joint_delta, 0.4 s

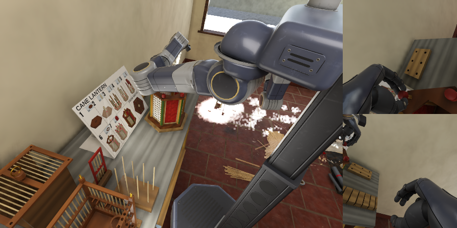R joints 84 20 -31 121 59 -92 -34, 401 -371 337, 36 8 -93, 91 19 37, 27, tips 15 26 124, 24 67 126, 7 67 125, -10 40 66, -21 39 60. L joints 5 68 -76 71 29 -82 57, 597 -9 258, 1 13 -99, -100 5 0, 12, tips 15 -33 124, 23 -59 125, 6 -60 124, -10 -43 56, -22 -41 51. Torso joints 723. Base. Camera -72 581 735, 51 -56 -65, -68 -73 9

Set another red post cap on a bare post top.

R500500500500500500500501t500500500i500500500m500500500r500500500l500500500 L503498499503499501499488t501490497i499505498m500505498r500500500l501500500 B500500500
